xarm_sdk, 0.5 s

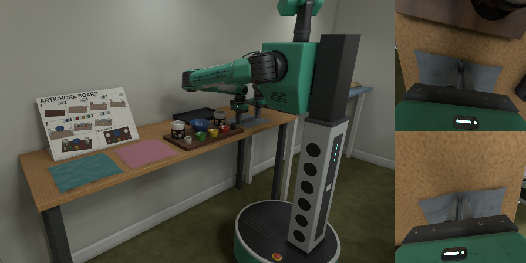R 430 -230 13, 0 0 -100, -100 2 0, 11. L 431 -43 13, 0 0 -100, 100 0 0, 11. Base. Camera -587 1143 523, 72 -60 -35, -64 -77 -1
right.set_servo_cartesian([430.0, -230.2, 13.3, 179.8, -0.2, -91.0])
right.set_gripper_position(82)
left.set_servo_cartesian([431.0, -42.7, 13.2, 179.7, 0.0, 90.3])
left.set_gripper_position(84)
base.move(0.0, 0.0, 0.0)

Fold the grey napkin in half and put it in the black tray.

right.set_servo_cartesian([429.9, -230.2, 11.6, 180.1, -0.5, -91.0])
right.set_gripper_position(7)
left.set_servo_cartesian([431.2, -42.8, 10.8, 179.8, -0.1, 90.3])
left.set_gripper_position(53)
base.move(0.0, -0.1, 0.0)
